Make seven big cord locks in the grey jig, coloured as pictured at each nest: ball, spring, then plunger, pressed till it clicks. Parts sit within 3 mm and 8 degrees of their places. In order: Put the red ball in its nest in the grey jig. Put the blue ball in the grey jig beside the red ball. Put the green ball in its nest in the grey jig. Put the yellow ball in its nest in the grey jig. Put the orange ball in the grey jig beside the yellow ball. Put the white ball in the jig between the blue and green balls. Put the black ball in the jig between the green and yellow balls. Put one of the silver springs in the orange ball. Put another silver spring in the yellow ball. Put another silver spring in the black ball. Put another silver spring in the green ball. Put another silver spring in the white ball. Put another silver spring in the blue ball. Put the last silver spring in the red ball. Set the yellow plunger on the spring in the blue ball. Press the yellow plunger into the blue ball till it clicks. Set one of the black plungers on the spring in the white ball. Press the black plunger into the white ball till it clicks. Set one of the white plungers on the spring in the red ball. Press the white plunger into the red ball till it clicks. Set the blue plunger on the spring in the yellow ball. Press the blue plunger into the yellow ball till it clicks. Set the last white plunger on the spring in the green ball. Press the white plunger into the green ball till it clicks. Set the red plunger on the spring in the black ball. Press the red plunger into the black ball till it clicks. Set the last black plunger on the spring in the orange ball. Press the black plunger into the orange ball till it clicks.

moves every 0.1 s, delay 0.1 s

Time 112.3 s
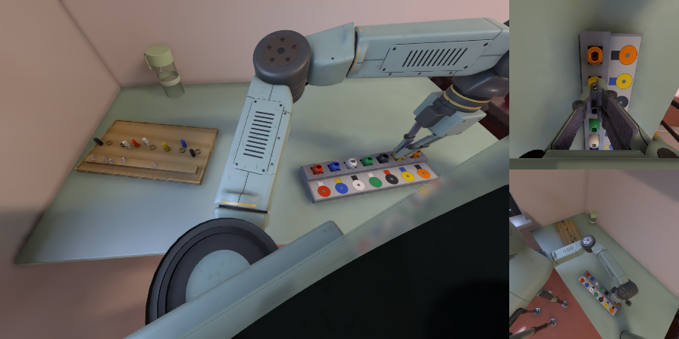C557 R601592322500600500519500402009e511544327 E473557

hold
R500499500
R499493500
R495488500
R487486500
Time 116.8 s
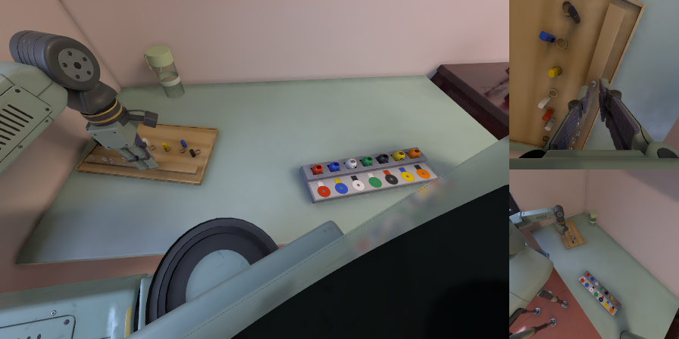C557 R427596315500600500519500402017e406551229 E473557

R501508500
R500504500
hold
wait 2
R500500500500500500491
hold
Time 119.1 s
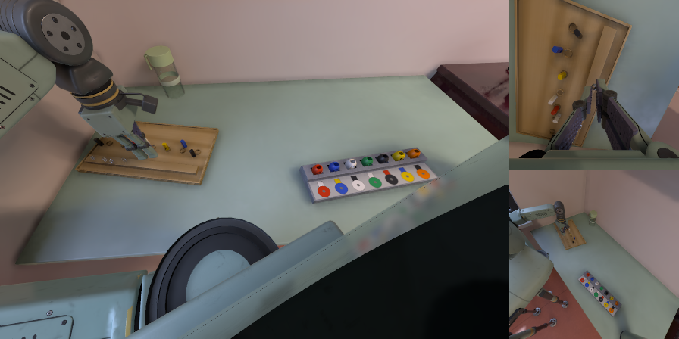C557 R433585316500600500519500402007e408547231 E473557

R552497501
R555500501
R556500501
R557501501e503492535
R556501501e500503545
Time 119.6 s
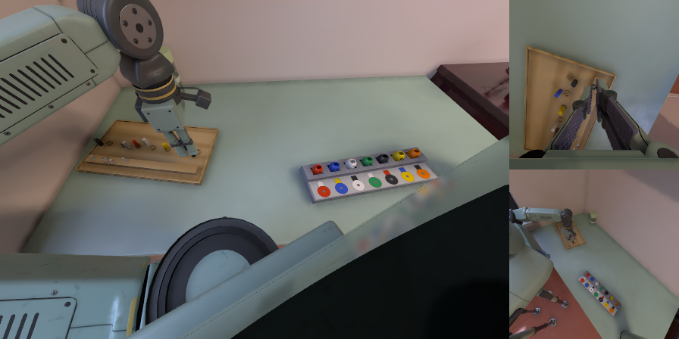C557 R460583316499600500519500402007e410538241 E473557

R557501502e502502550
R556500502e508499553
R556500501e512499555
R557501501e517502560
R557501501e523503563
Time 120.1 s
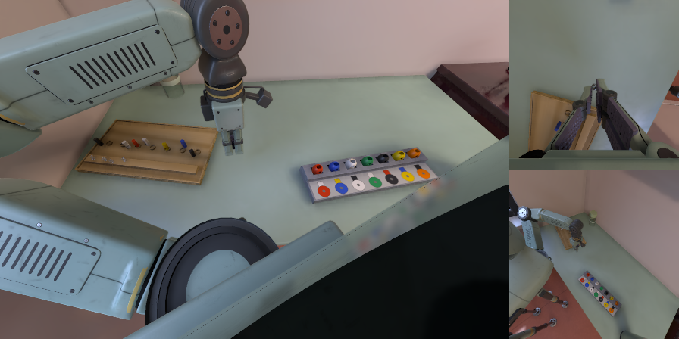C557 R489583317499600500519500402007e413537266 E473557

R556500502e528502561
R557500502e534503561
R556500502e539505558
R556501501e544503552
R557501501e549504549
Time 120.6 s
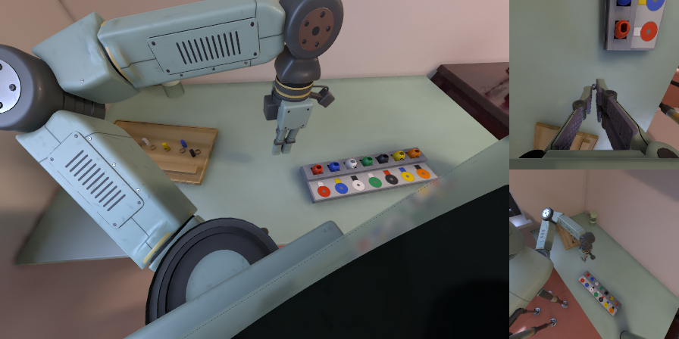C557 R519584318499600500519500402007e429537298 E473557

R556500502e551503543
R556500502e553499535
R557500502e556504533
R556500501e555504527
R556500502e555499520
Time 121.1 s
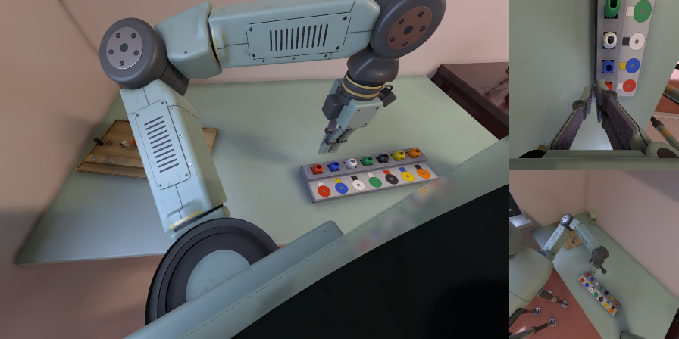C557 R548584318499600500519500402007e457538320 E473557

R555500502e554496513
R556501502e557509515
R555504502e556512512
R551506503e550508507
R544507502
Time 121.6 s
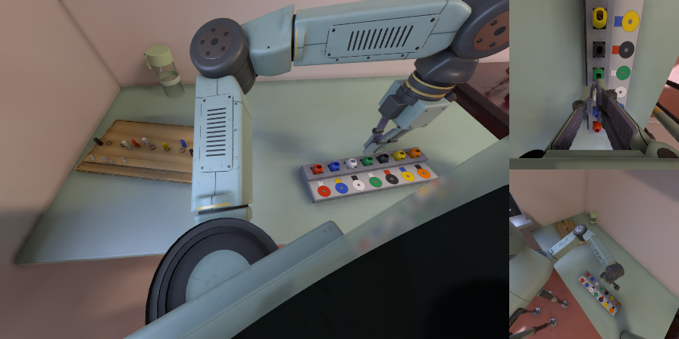C557 R577585319499600499519500402007e486540328 E473557

R531506502
R518505502
R508502502
hold
hold
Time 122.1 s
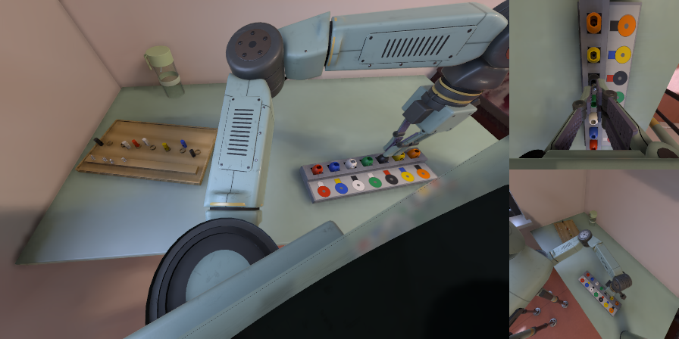C557 R589587319500600500519500402007e501542329 E473557

hold
hold
R499505501
R499510501
R499512500
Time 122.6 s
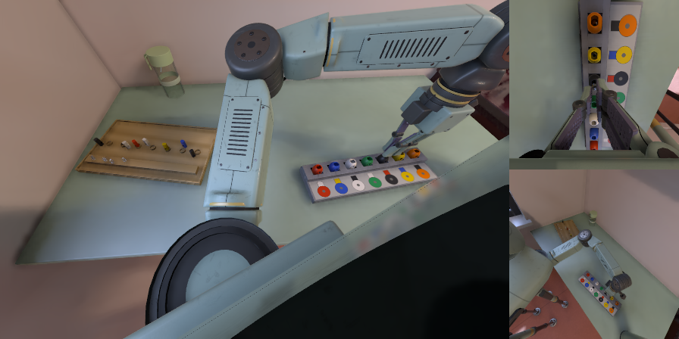C557 R589588320500600500519500402007e500542329 E473557

R500511500
R500508500
R500505500
R500503500
R500501500
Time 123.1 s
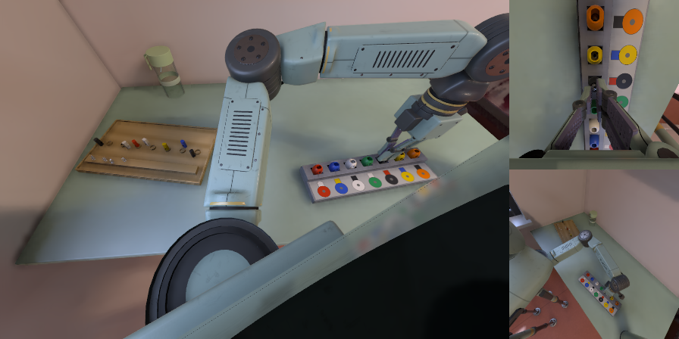C557 R589593319500600500519500402007e500544330 E473557

hold
hold
R500501500500500500510
hold
hold
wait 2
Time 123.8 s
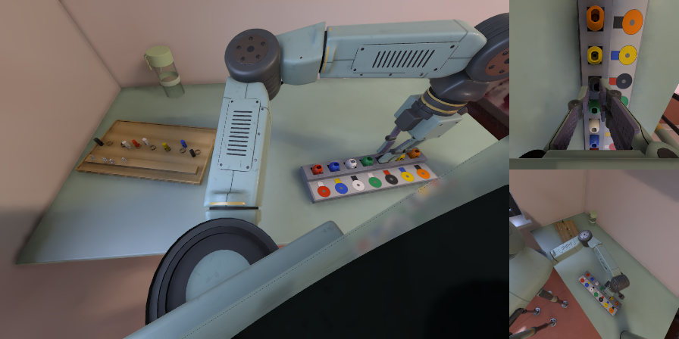C557 R589592320500600500519500402017e500544330 E473557

hold
R499498500
R499493500
R494488500
R486486500500499500500
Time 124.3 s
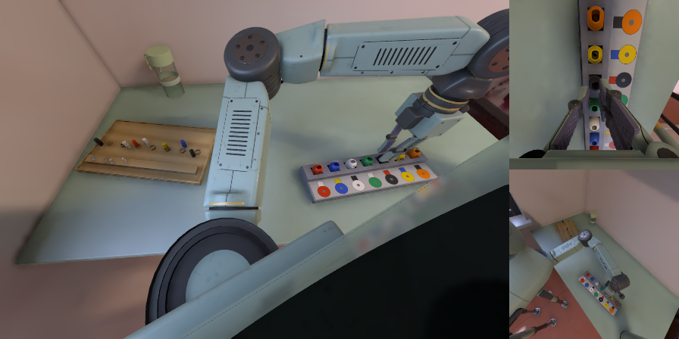C557 R588591319500600500519500402017e499543329 E473557

R472488500500498500500
R459494500500498501500
R450498500500498501500
R444500500500498500500
R441500501499498500500
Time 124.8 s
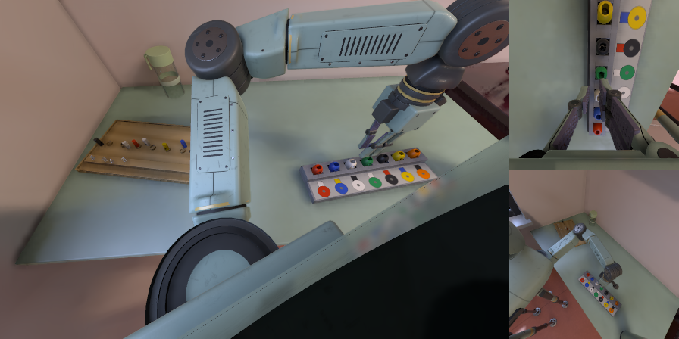C557 R569587319500600501522501402017e484541328 E473557

R442500500499498501500e444510490
R441500500499497501500e444512486
R441500500e444513482
R441500500500498501500e446514478
R440500500500498501500e444506468
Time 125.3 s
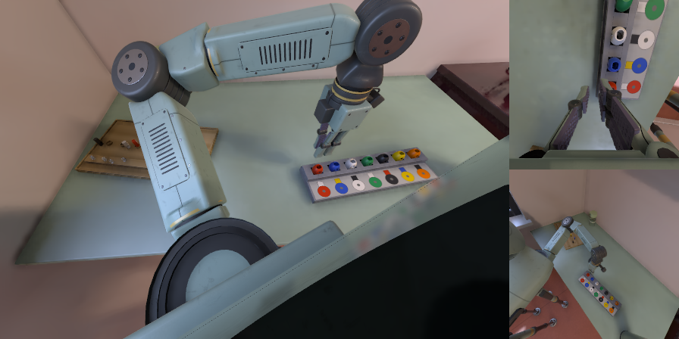C557 R536586319500600501526500403017e448547319 E473557

R440500501499497501500e444501460
R440500501499497501500e446496452
R441500500e450499449
R442500500500498501500e456499446
R442500500500498501500e461502444
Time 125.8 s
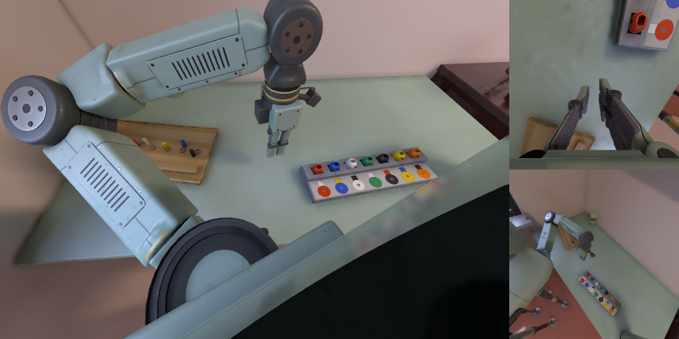C557 R509586319500600500530500404017e426547300 E473557

R441500500500498501500e466500440
R442500500499498500500e472500440
R442500500499497500500e479496438
R441500500e483501442
R441499500500498501500e490496444
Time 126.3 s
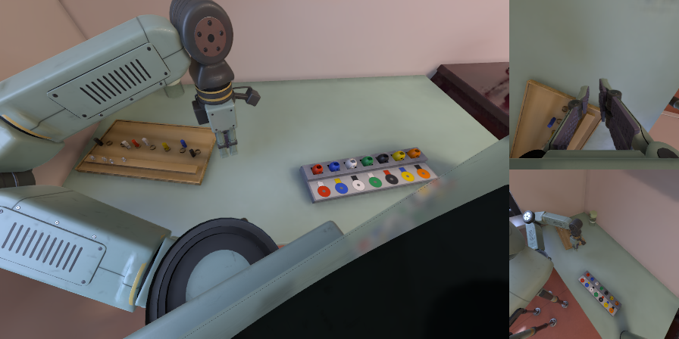C557 R478586319501600500534499406017e409548270 E473557

R441499501500498501500e493499450
R440500501500497501500e498495453
R442500501500498501500e498501462
R442500501500498501500e502496467
R442500501500498501500e503495470
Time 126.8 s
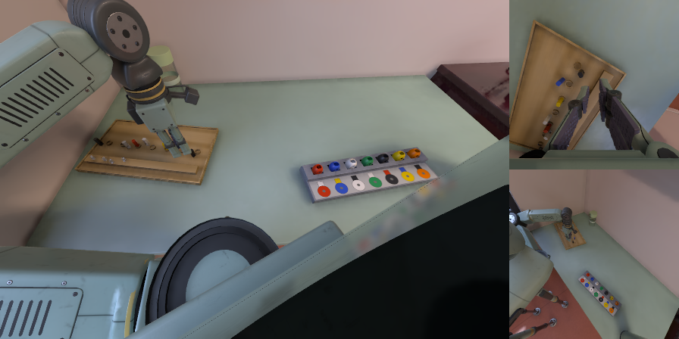C557 R448586319501600500537500407017e406548244 E473557

R441500500501497501500e503499477
R442501500
R441504501500498501500e501502487
R444507501500498501500e504493490
R450510501500497501500
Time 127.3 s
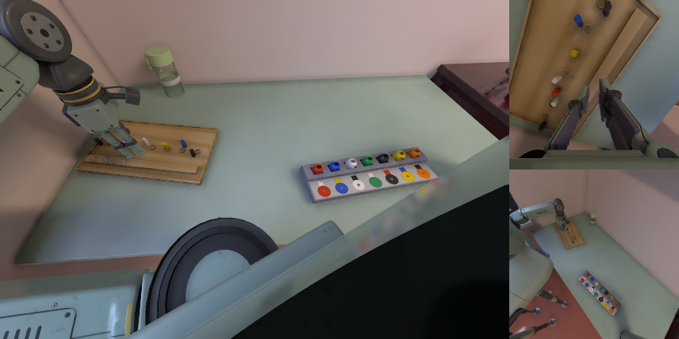C557 R418587319501600500541500409017e407549233 E473557

R461511501
R474510501500498501500
R486506501
hold
hold
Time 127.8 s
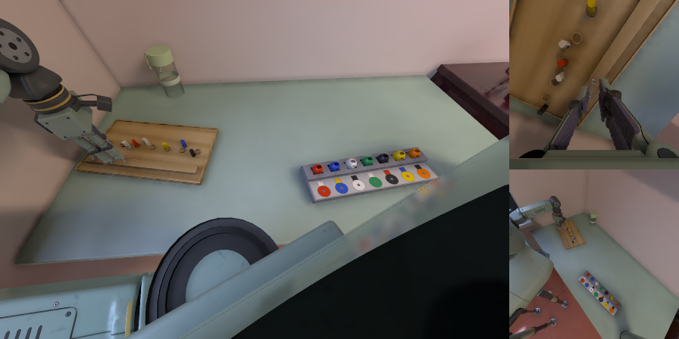C557 R402591319500600500544500410017e407550231 E473557

hold
R500500501
R500501501
R501505501
R501509501
R501511500
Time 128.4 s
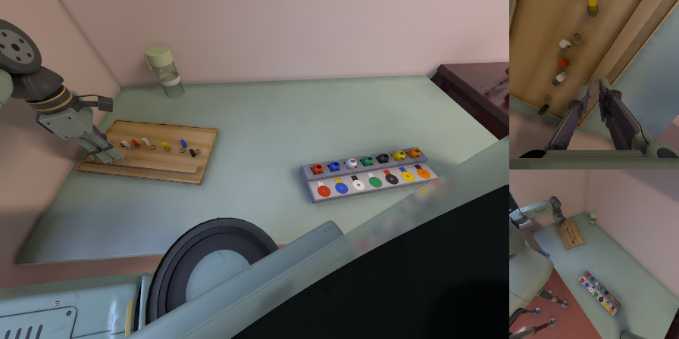C557 R402592319500600500544500410017e406550231 E473557

R501512500
R500510500
R499507500
hold
R500501500
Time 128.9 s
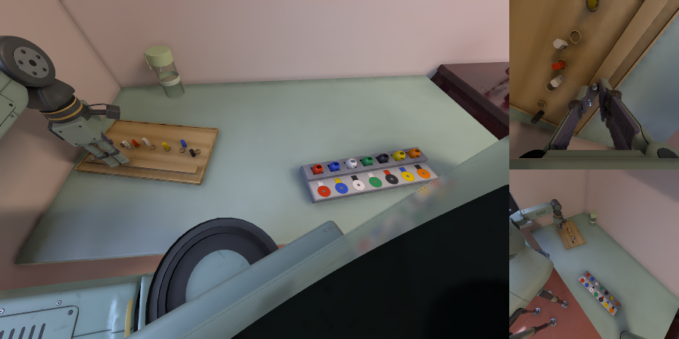C557 R403598319500600500544500410017e406552231 E473557

hold
hold
R500500500500500500491
hold
hold
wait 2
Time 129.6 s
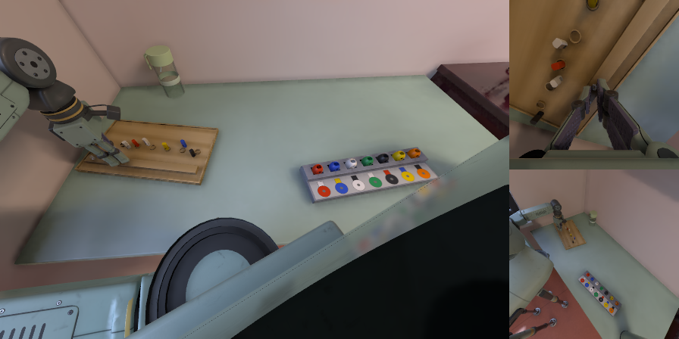C557 R403598319500600500544500410007e406553231 E473557

R500500500500500500497
hold
hold
R500493500
R501485500
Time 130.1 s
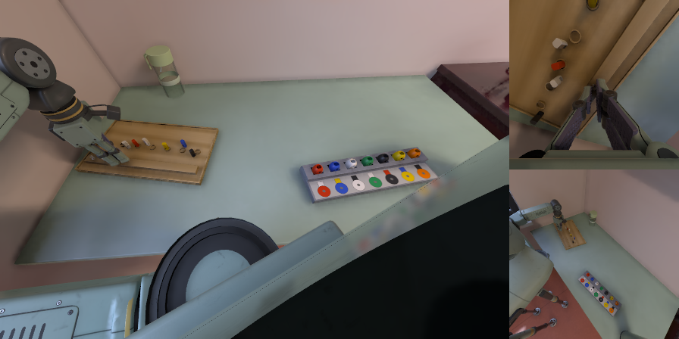C557 R403598319500600500544500410007e406552231 E473557

R504474500
R509469500500501500500
R520472500500502500500
R531479500500502500500
R544489499500502500500
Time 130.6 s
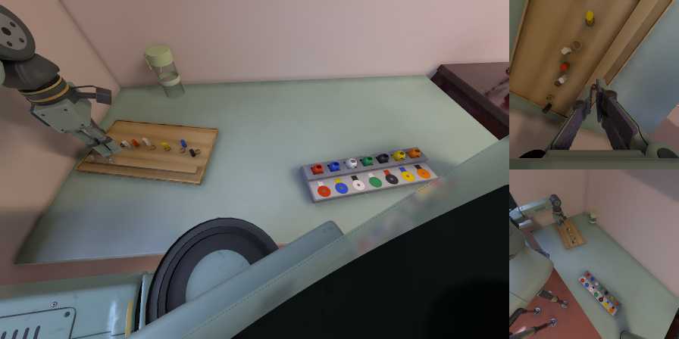C557 R407586319500600500543500410007e408547232 E473557

R552496499500502500500
R555500499500502500500
R556501499500502499500
R557501499500503499500
R556500499e505485515
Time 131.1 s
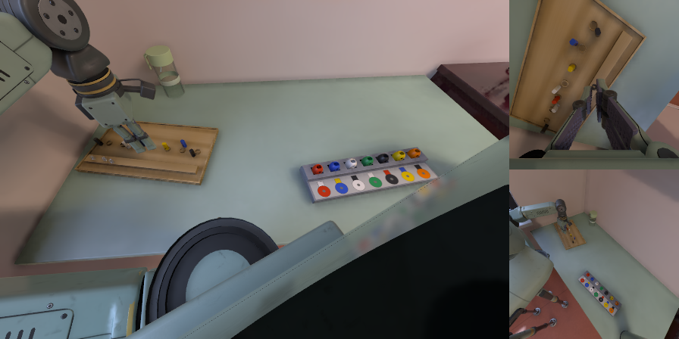C557 R433583319499600500539501408007e409541234 E473557

R557501500500502499500e501493523
R558501499500502499500e499499531
R558501499500503499500e500499535
R557500499500503499500e501501541
R557500499e504499544
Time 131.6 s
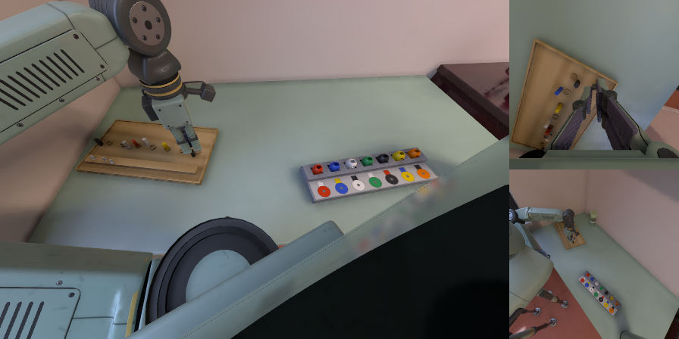C557 R462583318499600500535501406007e410537246 E473557

R557501500500502499500e507501551
R556500500500502499500e511504556
R557500500500503499500e516502558
R556500500e522499556
R557500499500502499500e528499558
